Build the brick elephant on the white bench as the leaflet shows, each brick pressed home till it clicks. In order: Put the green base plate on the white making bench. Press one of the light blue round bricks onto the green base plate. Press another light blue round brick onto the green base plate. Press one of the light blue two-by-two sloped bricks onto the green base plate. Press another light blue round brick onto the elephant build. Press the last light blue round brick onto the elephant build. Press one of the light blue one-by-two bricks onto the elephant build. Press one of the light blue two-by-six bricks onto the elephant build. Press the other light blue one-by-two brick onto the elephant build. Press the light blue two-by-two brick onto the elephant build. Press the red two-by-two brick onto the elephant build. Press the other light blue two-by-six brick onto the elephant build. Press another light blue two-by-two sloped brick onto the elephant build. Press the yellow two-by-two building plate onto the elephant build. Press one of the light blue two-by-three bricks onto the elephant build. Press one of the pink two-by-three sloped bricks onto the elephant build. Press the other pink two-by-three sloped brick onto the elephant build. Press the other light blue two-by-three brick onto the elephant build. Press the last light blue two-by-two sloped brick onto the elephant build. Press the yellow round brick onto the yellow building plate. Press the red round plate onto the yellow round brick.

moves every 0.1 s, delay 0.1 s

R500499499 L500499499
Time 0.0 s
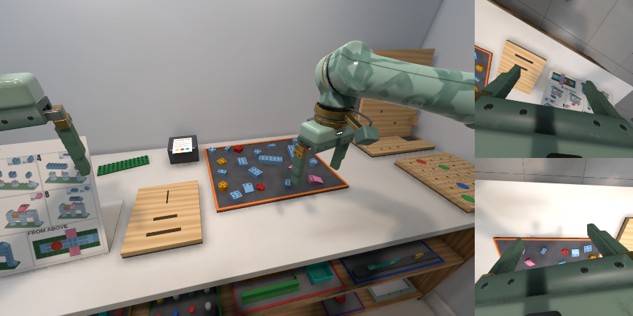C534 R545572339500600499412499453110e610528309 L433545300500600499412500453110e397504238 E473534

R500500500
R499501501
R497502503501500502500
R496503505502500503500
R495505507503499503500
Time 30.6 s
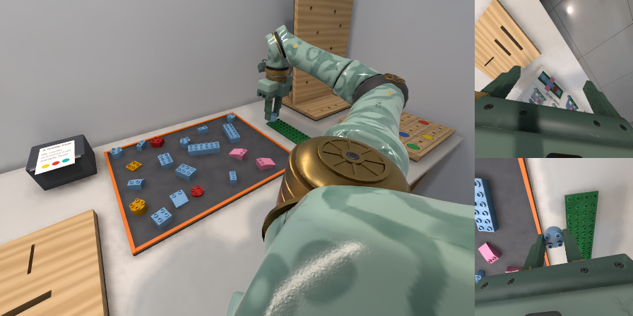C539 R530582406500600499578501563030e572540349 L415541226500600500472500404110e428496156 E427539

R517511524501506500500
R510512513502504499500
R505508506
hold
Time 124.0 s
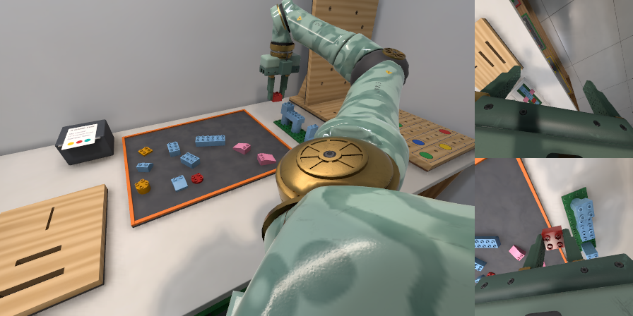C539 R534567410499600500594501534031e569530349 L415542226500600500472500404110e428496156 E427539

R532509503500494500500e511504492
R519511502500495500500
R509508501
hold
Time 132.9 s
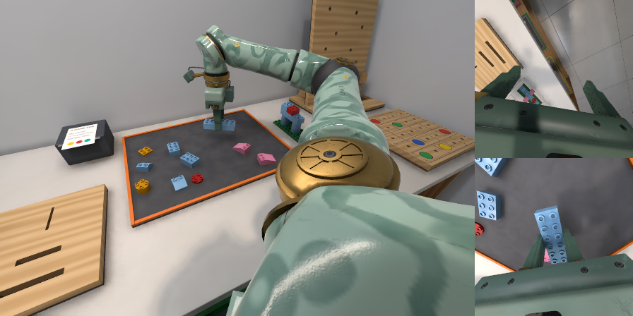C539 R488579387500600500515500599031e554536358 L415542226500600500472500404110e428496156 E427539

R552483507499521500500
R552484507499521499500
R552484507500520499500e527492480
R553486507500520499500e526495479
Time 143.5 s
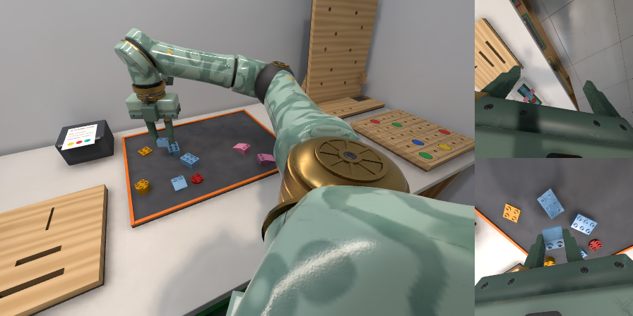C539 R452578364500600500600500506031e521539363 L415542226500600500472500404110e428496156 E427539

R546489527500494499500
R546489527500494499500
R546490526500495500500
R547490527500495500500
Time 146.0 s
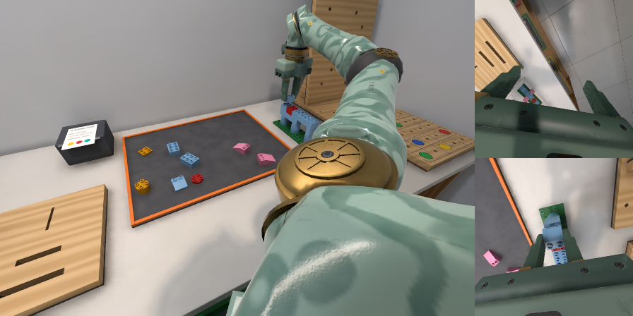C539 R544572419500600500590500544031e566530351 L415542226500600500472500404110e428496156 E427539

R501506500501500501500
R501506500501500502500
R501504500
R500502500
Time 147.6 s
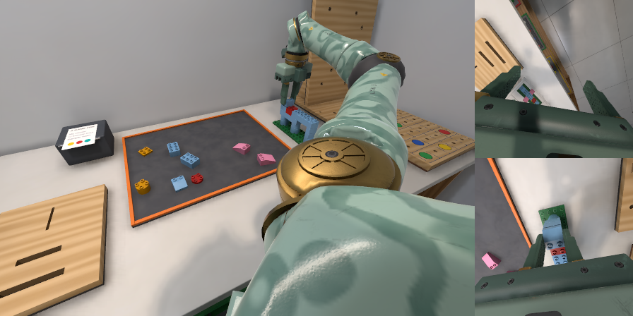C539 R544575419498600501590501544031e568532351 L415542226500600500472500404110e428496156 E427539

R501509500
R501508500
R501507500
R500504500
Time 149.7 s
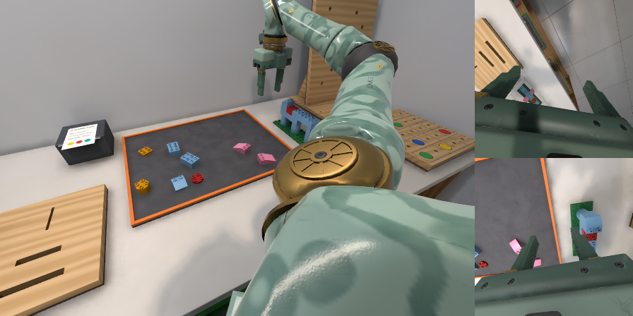C539 R523563411499600501585501552058e564528353 L415542226500600500472500404110e428496156 E427539

R451505480500495500500
R451508481499495500500
R451509481499495500500
R451509481500494501500
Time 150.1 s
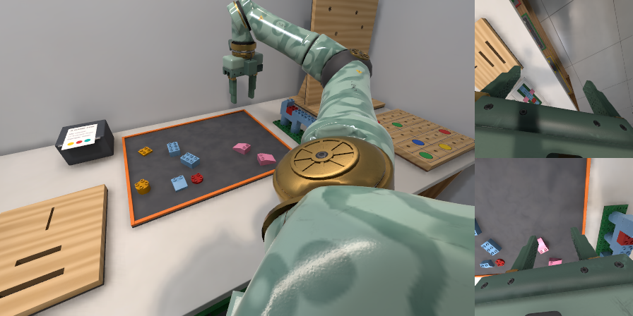C539 R501566402500600500581500559058e556532357 L415542226500600500472500404110e428496156 E427539

R452509481500494501500
R451510481500495500500
R451511481500495500500
R452512481500495501500
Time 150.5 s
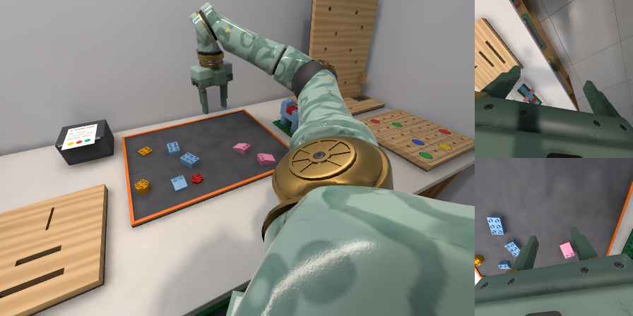C539 R479570393500600500576500565058e543538361 L415542226500600500472500404110e428496156 E427539

R452512481500495501500e464512504
R453512481500495500500e463506502
R452512481500495500500e462502500
R452514481500495500500e462500498
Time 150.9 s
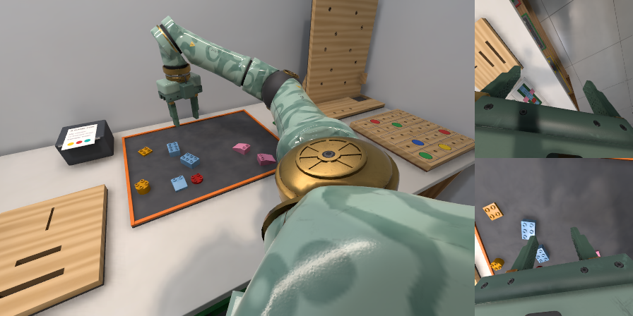C539 R458576385500600500570500571058e526543363 L415542226500600500472500404110e428496156 E427539

R453514482500494501500e462501496
R455514482500494501500e462502494
R457514483500495501500e462502492
R464515486500496500500
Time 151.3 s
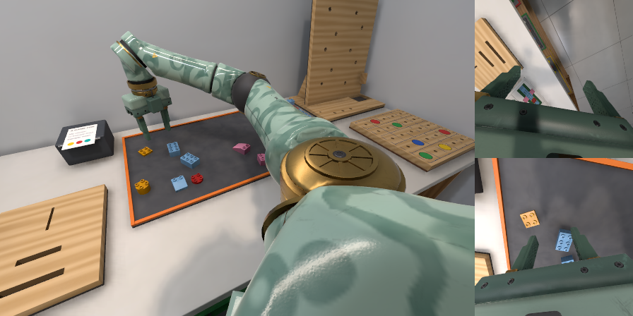C539 R438583376501600500564500577058e509544361 L415542226500600500472500404110e428496156 E427539

R475515490500497500500
R487511495500498501500
R496504498
hold
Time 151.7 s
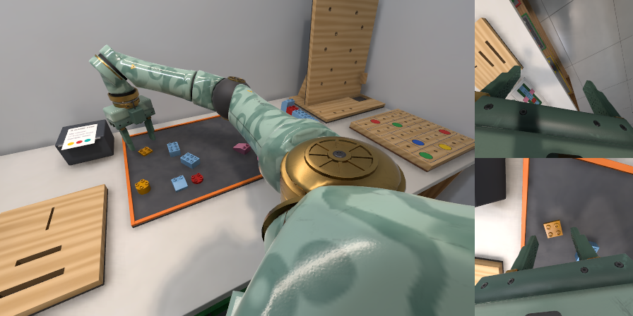C539 R428588373501600500561500579058e498545358 L415542226500600500472500404110e428496156 E427539

hold
hold
R500507500500499500500
R500514500
R501515500
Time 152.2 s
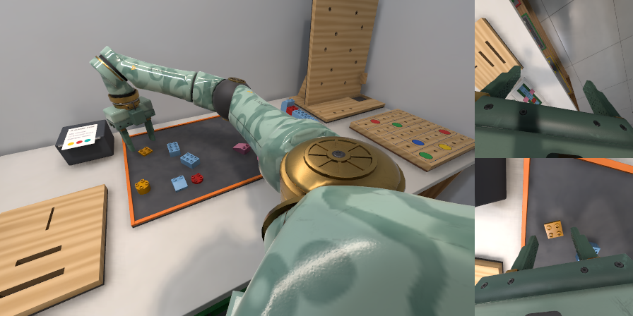C539 R428589373500600500561500579058e498546358 L415542226500600500472500404110e428496156 E427539

R501513500
R501508500
R500504500
hold
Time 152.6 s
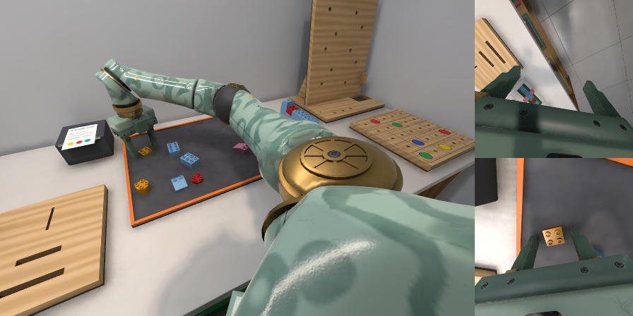C539 R428595373500600500561500580058e498549358 L415542226500600500472500404110e428496156 E427539

hold
R501499500500500500460
R501499500500500500460
R501499500500500500460
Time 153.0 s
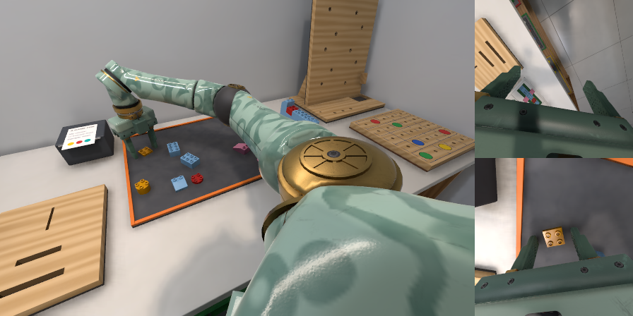C539 R428595373500600500561500580054e498549358 L415542226500600500472500404110e428496156 E427539

R501499500500500500490
R501499500500500500490
R500499499500500500490
hold
hold
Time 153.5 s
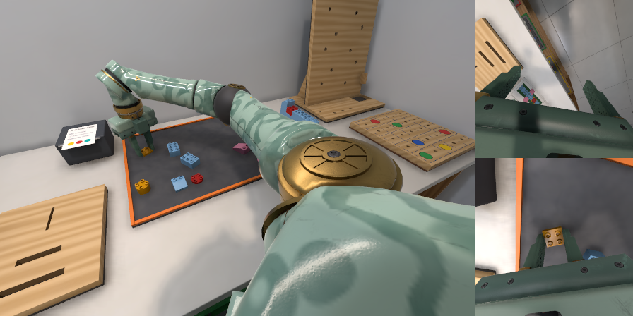C539 R428595373500600499561500580031e498549358 L415542226500600500472500404110e428496156 E427539

hold
hold
R501500500
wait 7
R501488500
R504475501
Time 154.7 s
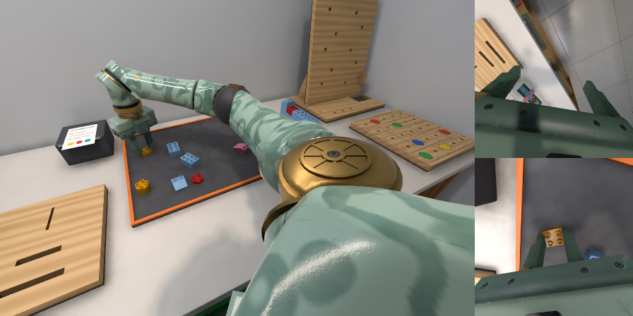C539 R428595373501600499560500580031e498549358 L415542226500600500472500404110e428496156 E427539

R515467504500503501500
R528467507500505500500
R539474511500505500500
R546482514500505500500
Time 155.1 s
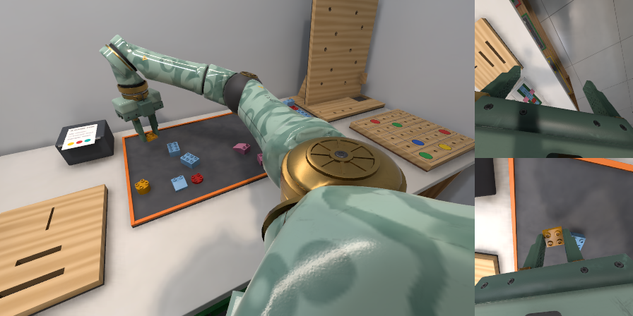C539 R436582375500600500564500577031e504543360 L415542226500600500472500404110e428496156 E427539

R550485516500505499500
R551485515499505499500
R551486515499505499500
R552487516500506500500
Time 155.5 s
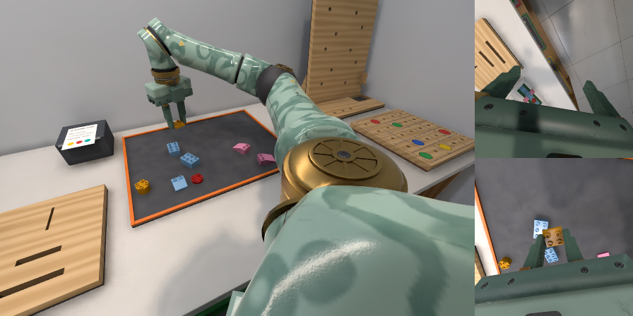C539 R458575382500600500570500572031e523540363 L415542226500600500472500404110e428496156 E427539

R551488516500506500500
R552488516500505499500
R551488515500505499500
R551489515499505499500
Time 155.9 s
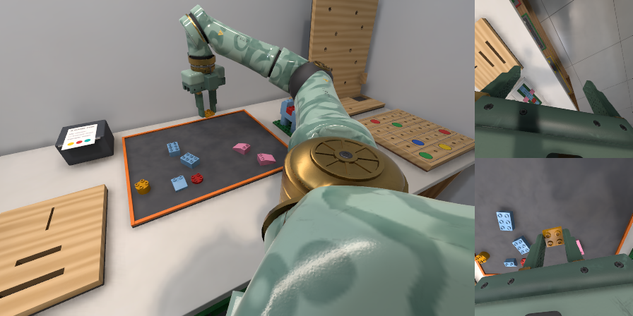C539 R480570389500600500575500566031e541538362 L415542226500600500472500404110e428496156 E427539

R552490515499505499500
R551491515500505499500e532490487
R551491516501505500500e532484485
R551491516500505500500e529481484
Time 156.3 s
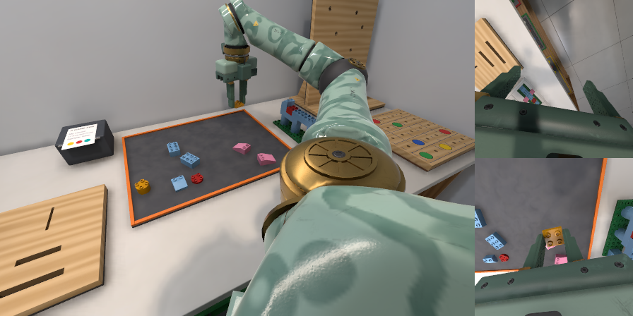C539 R502566396500600500580500560031e556536357 L415542226500600500472500404110e428496156 E427539

R551492515500505500500
R551494515500505499500
R551498516500505499500
R551501516501505500500
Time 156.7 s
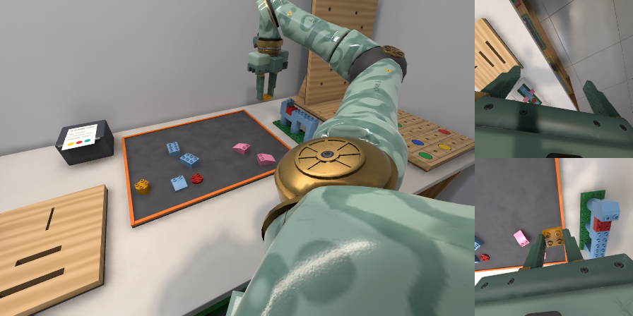C539 R524563404500600499585501553031e567529351 L415542226500600500472500404110e428496156 E427539

R550504514501505500500e514500490
R545506513500505499500e509502493
R533510510500504499500
R520512506500503499500
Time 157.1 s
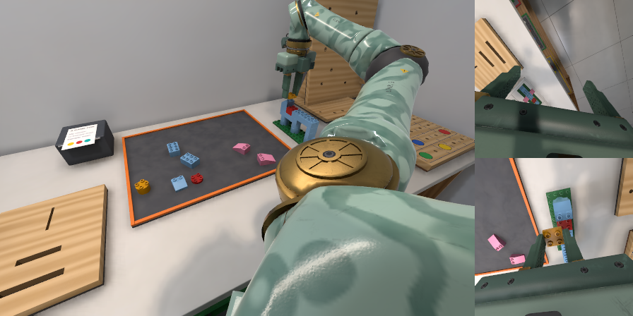C539 R544566410500600500588501547031e573528346 L415542226500600500472500404110e428496156 E427539

R509508503
hold
hold
hold
hold
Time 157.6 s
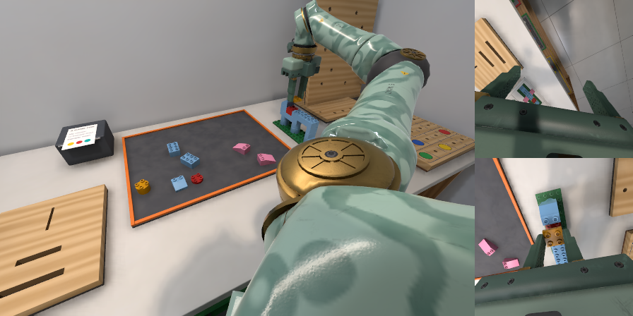C539 R548569412500600500589500545031e574530346 L415542226500600500472500404110e428496156 E427539

R501503499501501501500
R501507499
R501510500
R500512501
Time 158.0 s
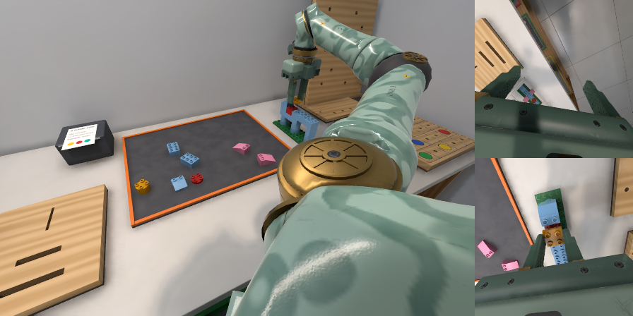C539 R548571412500600501590500544031e575531345 L415542226500600500472500404110e428496156 E427539

R499510501
R499507501
R500505501
R501503500
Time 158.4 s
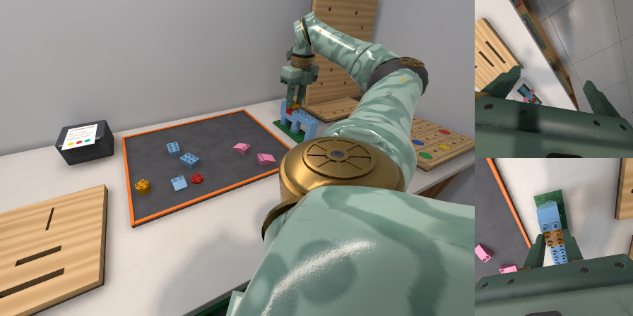C539 R548575412499600501590500544031e575533346 L415542226500600500472500404110e428496156 E427539

R501501499
R502501498
R502501500
hold
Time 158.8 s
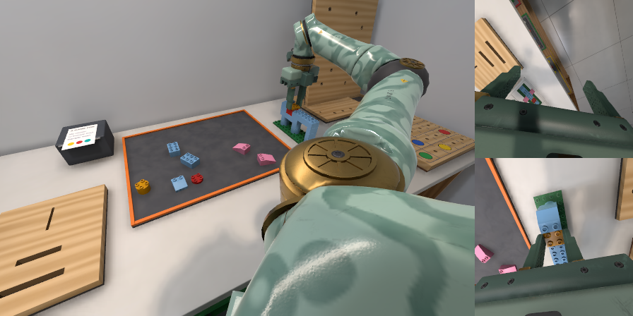C539 R548576412499600501590500544031e575533345 L415542226500600500472500404110e428496156 E427539

R500501502
R499501502
R498501500
R499501498
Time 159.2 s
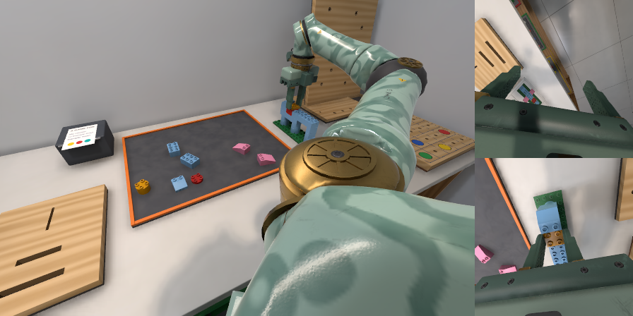C539 R548576413499600501590500544031e575533346 L415542226500600500472500404110e428496156 E427539

R500503498
R501504499500500501500
R501507500
R501510500
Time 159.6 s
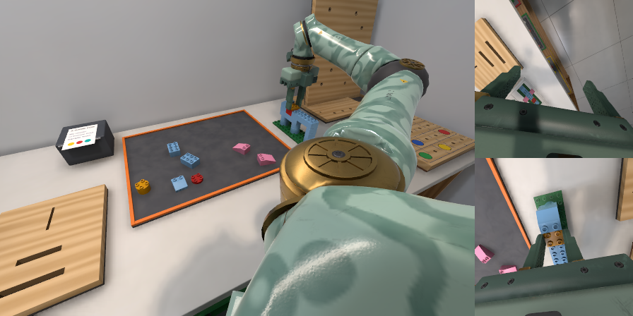C539 R548576412499600501590501544031e576534346 L415542226500600500472500404110e428496156 E427539

R501508500
hold
R501505500
R501502500e500503500
R501501500e500503500
